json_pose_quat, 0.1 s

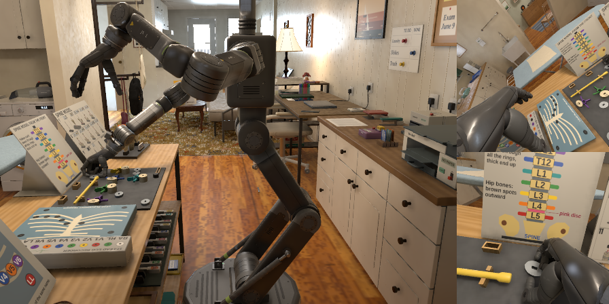R 605 -51 769, 10 46 -88, 98 -22 0, 23, tips 16 20 106, 17 73 108, 6 44 74, -10 40 66, -21 39 60. L 420 352 1174, -1 3 -100, -100 0 1, 96, tips 15 12 123, 21 -106 124, 4 -106 125, -13 -107 122, -28 -104 102. Base. Camera 85 1458 1297, -3 -96 -27, -100 4 -2
{"right": {"position": [0.605, -0.051, 0.769], "rotation": [0.153, -0.758, -0.605, -0.189], "gripper": 0.023, "thumb": [0.016, 0.020, 0.106], "index": [0.017, 0.073, 0.108], "middle": [0.006, 0.044, 0.074], "ring": [-0.010, 0.040, 0.066], "little": [-0.021, 0.039, 0.060]}, "left": {"position": [0.420, 0.352, 1.174], "rotation": [0.006, -0.708, 0.706, 0.014], "gripper": 0.096, "thumb": [0.015, 0.012, 0.123], "index": [0.021, -0.106, 0.124], "middle": [0.004, -0.106, 0.125], "ring": [-0.013, -0.107, 0.122], "little": [-0.028, -0.104, 0.102]}, "base": [0.000, 0.000, 0.000]}

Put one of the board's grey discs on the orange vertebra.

{"right": {"position": [0.605, -0.052, 0.766], "rotation": [0.153, -0.759, -0.604, -0.190], "gripper": 0.018, "thumb": [0.017, 0.023, 0.106], "index": [0.018, 0.068, 0.108], "ring": [-0.010, 0.040, 0.065]}, "left": {"position": [0.420, 0.351, 1.174]}}
